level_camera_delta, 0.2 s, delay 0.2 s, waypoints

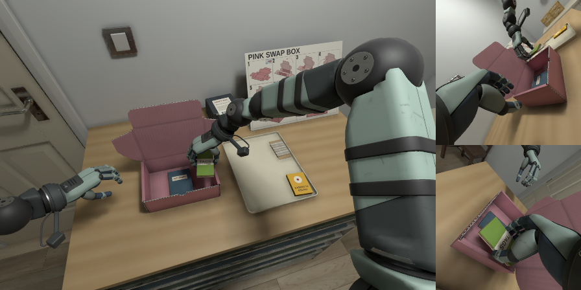R -39 523 387, 0 100 0, -100 0 -10, 46, tips 13 9 104, 17 68 105, 3 68 105, -11 67 102. L -277 500 289, 32 87 37, -56 49 -67, 28, tips 12 -19 105, 18 -60 105, 3 -60 105, -10 -60 102. Base. Head -14 49. Camera 638, 0 75 66, 100 0 0

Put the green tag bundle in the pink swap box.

R451503495500485501486t501516498i500492499m500494499r500497500 L501500500500500500499t500500500i500501500m500500500r500500500 B500500500 E500500
